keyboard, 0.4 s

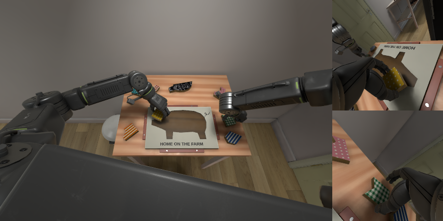R 324 587 296, 0 100 0, 98 0 19, 66, tips 13 0 104, 20 78 105, 5 78 105, -8 34 55, -18 33 51. L -33 568 311, 0 100 0, -90 0 43, 47, tips 13 -8 104, 20 -67 105, 6 -68 105, -8 -34 50, -18 -33 46. Base. Head 12 60. Camera 631, 0 87 50, 100 0 0

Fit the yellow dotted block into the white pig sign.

L> d64 f4 s31 q16 x15 ring -1 -1 -2 little 0 -1 -1
